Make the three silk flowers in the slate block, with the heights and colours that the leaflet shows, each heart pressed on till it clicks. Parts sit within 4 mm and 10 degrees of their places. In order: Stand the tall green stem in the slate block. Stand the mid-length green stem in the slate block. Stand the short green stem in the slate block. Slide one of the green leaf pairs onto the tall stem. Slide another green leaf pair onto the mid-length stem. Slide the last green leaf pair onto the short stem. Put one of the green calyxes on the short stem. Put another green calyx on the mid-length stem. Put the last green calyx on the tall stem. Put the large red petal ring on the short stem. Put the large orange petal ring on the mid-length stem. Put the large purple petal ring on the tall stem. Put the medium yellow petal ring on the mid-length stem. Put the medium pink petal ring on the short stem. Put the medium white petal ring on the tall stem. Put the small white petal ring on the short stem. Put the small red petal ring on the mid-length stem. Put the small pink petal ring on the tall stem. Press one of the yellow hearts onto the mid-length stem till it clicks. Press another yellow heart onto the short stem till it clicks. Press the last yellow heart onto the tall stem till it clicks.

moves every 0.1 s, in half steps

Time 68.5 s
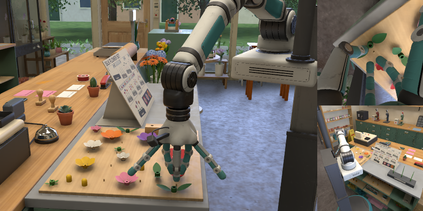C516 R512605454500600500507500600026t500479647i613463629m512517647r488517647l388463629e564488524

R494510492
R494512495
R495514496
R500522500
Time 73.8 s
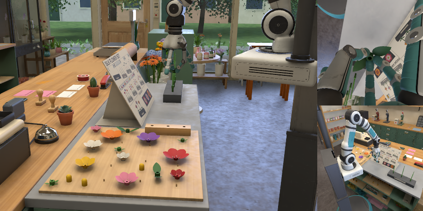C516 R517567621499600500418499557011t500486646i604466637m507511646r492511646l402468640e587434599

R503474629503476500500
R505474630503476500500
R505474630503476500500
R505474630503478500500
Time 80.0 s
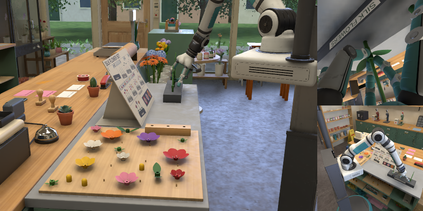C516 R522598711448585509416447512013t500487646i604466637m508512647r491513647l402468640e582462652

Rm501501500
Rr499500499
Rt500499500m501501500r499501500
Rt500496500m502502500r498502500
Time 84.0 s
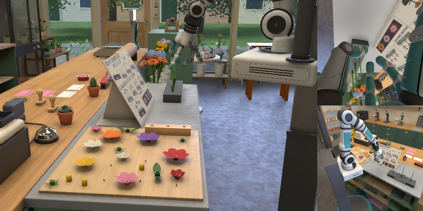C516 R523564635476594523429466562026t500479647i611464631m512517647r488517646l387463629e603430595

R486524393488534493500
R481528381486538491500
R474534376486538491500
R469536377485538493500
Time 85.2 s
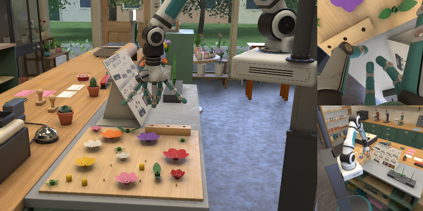C516 R493592566500600506492494600026t500479647i611464631m512517647r488517646l387463629e557452578

R400560470490520502500
R413550486492516501500
R437534498493510502500
R462518503
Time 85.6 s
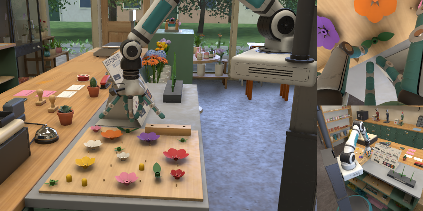C516 R475603561501600501504499600026t500479647i611464631m512517647r488517646l387463629e543467576

R485506503497502503500
hold
hold
hold
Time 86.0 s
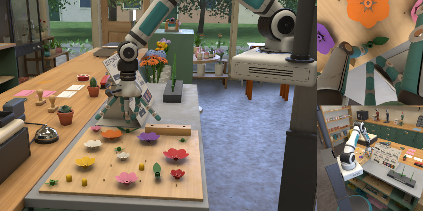C516 R472604561500600500505500600026t500479647i611464631m512517647r488517646l387463629e542468576

hold
hold
R503496503
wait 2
R503498503
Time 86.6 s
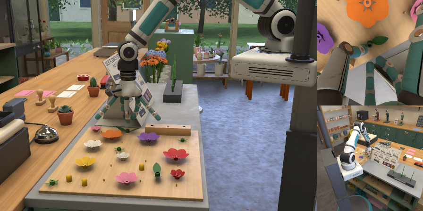C516 R472604561500600500505500600026t500479647i611464631m512517647r488517646l387463629e542468576

hold
R503498500
R501504496
R498510493
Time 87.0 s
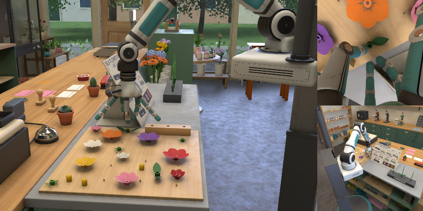C516 R472605561500600500505500600026t500479647i611464631m512517647r488517646l387463629e542468576

R496516492
R496520492
R499524494
R503528500
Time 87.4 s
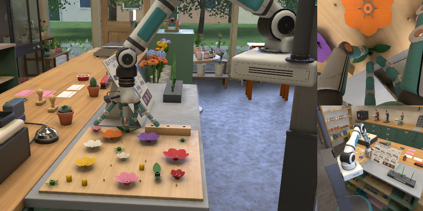C516 R471610559500600500505500600026t500479647i611464631m512517647r488517646l387463629e540472575

R503526503
R503522503
R502510501
hold
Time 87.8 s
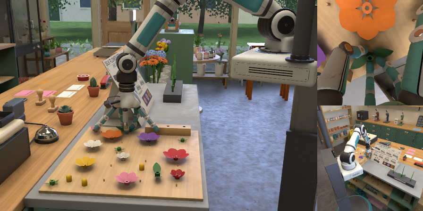C516 R471614560500600500505500600025t500479647i611464631m512517647r488517646l387463629e538475575

hold
Rt500502500i502499498m500499500r501499500
Rt500505500m497496500r503496500
R503498500t500505500
Rt500505500m497495500r503496500
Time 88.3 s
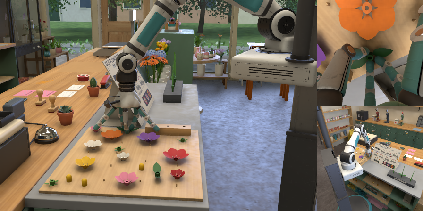C516 R471614560500600500505500600018t500484647i612463630m510514647r490514647l387463629e538475575

Rt500502499m499498499r501499499
Rt500505498i498501501m497496498r503496498l502501502
Ri496501504m497496498l505502504
Ri495502505l506502505
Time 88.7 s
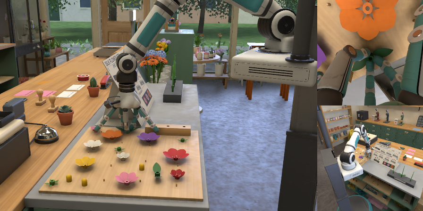C516 R471615559500600500505500600012t500487646i609465633m508512646r491512646l390465632e538475575

Ri496501503l506502505
Rt500503498i497501503l506502505
Rl506502505
R504496501l506502504
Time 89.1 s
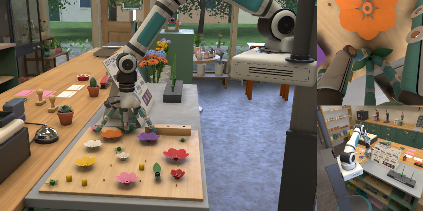C516 R471615559500600500505500600012t500487646i605466637m508512646r492511646l397467638e538475575

R504480501
R502458501i499500501
R500446497l503501501
R501444493500498500500
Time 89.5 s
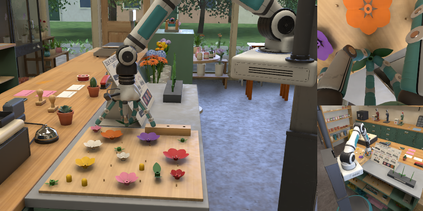C516 R471606559500600500505500600012t500487646i604466637m508512646r492511646l402468640e541471575

R502424488500494500500
R502398488500488500500
R508382506502484501500
R519380531502482501500
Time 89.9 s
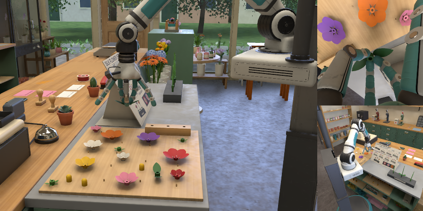C516 R472584559499600500495500600012t500487646i604466637m508512646r492511646l403469640e549460576

R529388557500480500500
R535400577501478498500
R539416591501476498500t500503499m499496498
R542428601501476498500
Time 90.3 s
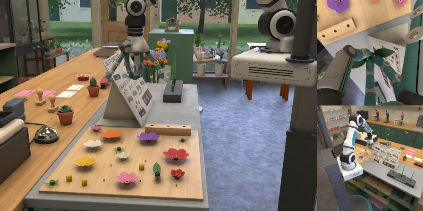C516 R479564576499600500478500598011t500487646i604466637m508512647r492511645l403469640e563446585

R544438611500474500500
R546446615500472500500
R546456618501470498500
R546462618503468500500
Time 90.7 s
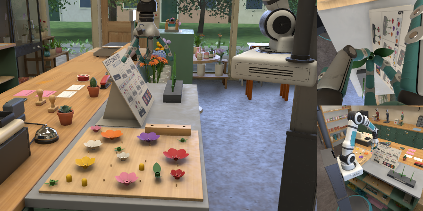C516 R488553601498600500458500591011t500487646i604466637m509512646r492510645l403469640e575438593

R545466619502468501500
R545470622500468500500
R546474625501468498500
R546478625503466500500
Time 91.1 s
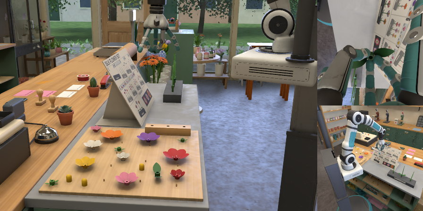C516 R498547627498600499437499578011t500487646i604466637m509512646r492510645l403469640e584435600

R544482623502466501500
R544484623502466501500m499496498
R544488626503468500500r500499500
R544490626501468498500
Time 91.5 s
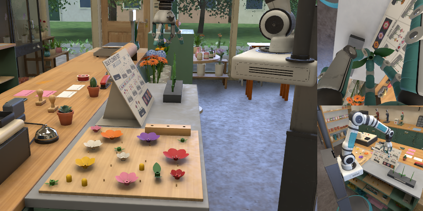C516 R507544653497600499419499559011t500487646i604466637m509511646r492510645l403469640e587435606

R541494627500468500500
R541496627502468501500
R541498627502470501500
R540500628502470501500
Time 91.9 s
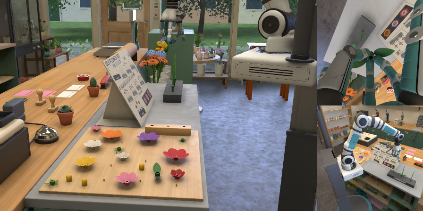C516 R515544680497600497408498539011t500487646i604466637m509511646r492510646l403469640e585438617

R537504628502472501500
R536508627501474498500m497496497r500501500
R534512626501476498500
R531516626502476501500m497497498r501499499
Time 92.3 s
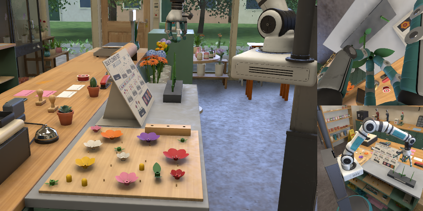C516 R523546708497600496402498520012t500487646i604466637m509511646r492511646l403469640e582446632

R527520625502478501500
R521526623502482501500
R510536611502484501500
R497544596503488500500
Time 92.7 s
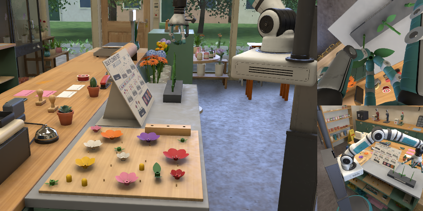C516 R526552734497600495400497506011t500487646i604466637m509512646r492510645l403469640e579461650

R486542561503492500500
R482534529503494500500
R487516507
R494504498502500501500
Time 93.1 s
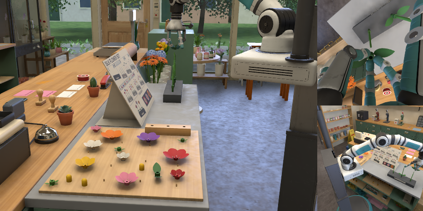C516 R523559741498600496400498502011t500487646i604466637m509512646r492510645l403469640e575473657

hold
hold
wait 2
R501498496
hold
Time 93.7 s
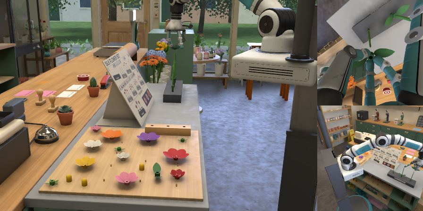C516 R523559740497600496400497503011t500487646i604466637m509512646r492510645l403469640e575473657

R501496496
hold
hold
hold
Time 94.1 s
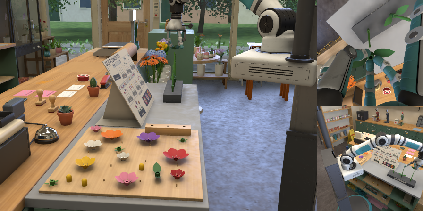C516 R523559740497600496400497503011t500487646i604466637m508512646r492510645l403469640e575472657

R503504497500490500500
R504512495500480500500
R505518494500476500500
R505520494500476500500
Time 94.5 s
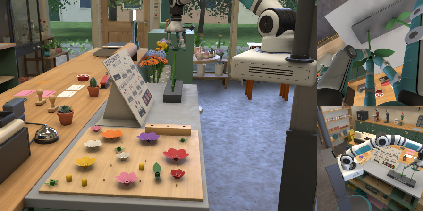C516 R523562739498600496401497488011t500487646i604466637m508512646r492510645l403469640e575473657

R504518495500486500500
R501518498
R501518498
R501520498m498495497r501500500
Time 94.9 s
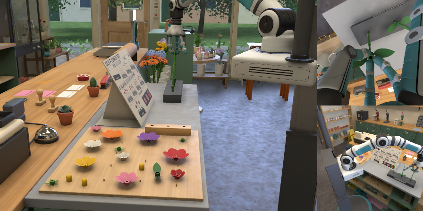C516 R523566739498600496401497484011t500487646i604466637m508512646r492510645l403469640e575474658

R503526497
R501534496
R500534497
R501528498
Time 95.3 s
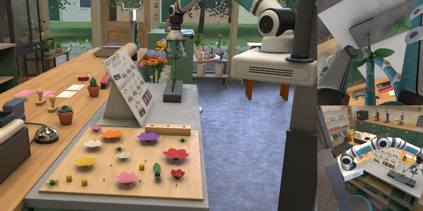C516 R523574739498600495401498484011t500487646i604466637m509512646r493511646l403469640e574477659

R501522498
R503518497
R503518497
R501520498500500503500
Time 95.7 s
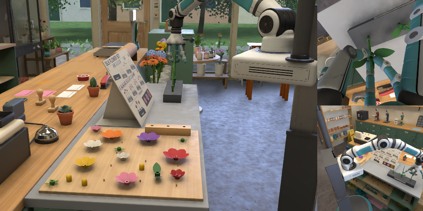C516 R523578739498600495401497484011t500487646i604466637m509512646r493511646l403469640e573479660

R504524498498500522500
R508526499493500541500
R513528500493502546500
R512532502495502545500
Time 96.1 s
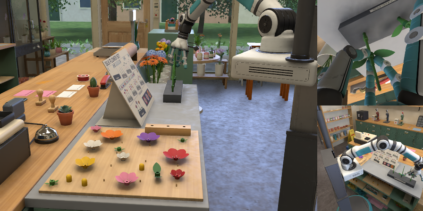C516 R524585739471595492406471486011t500487646i604466637m509512646r493511646l403469640e579477662

R508534499493502543500
R508534499493502541500
R507534498494502529500
R504532498497500516500
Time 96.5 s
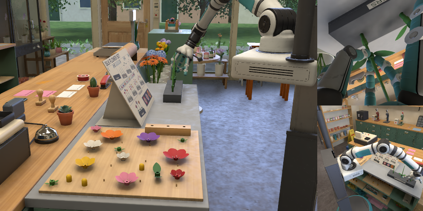C516 R525592739449585488415448489012t500488645i604466637m509513646r492512646l403469640e586481667

R501532496499500507500t501502499m496495497r501497498
R500528497
R500520497
R501508498
